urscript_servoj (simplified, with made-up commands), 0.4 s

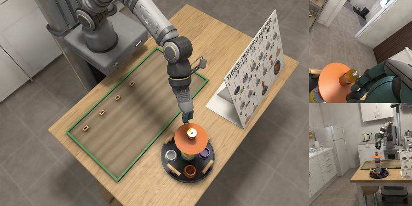R joints -9 32 -21 75 -14 45 42, 611 -112 297, -1 -1 -100, 74 -67 -1, 11, tips 12 27 104, 20 50 106, 5 51 105. Torso joints 558. Base. Camera 786 -400 1001, -35 32 -88, 76 65 -7
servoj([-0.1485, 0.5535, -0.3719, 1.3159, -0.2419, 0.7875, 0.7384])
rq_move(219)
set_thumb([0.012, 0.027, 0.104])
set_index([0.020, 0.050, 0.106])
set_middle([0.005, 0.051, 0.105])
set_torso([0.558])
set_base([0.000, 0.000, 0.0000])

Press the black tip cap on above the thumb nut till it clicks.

servoj([0.0865, 0.7418, -0.2103, 0.9049, -0.0775, 0.8897, 0.3673])
rq_move(255)
set_thumb([0.014, 0.036, 0.102])
set_index([0.019, 0.045, 0.104])
set_middle([0.005, 0.048, 0.104])
